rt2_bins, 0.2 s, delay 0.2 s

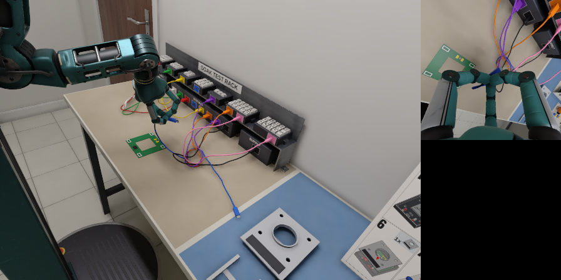R 331 -31 121, 39 -17 -90, 10 -97 23, 0, tips 0 -10 136, 5 3 135, -9 5 135. Base. Camera -30 -603 554, 56 57 -60, 76 -64 9

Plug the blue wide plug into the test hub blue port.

0 150 155 116 126 122 145 255 128 128 128 128 128 128 128 128 128 128 128 128
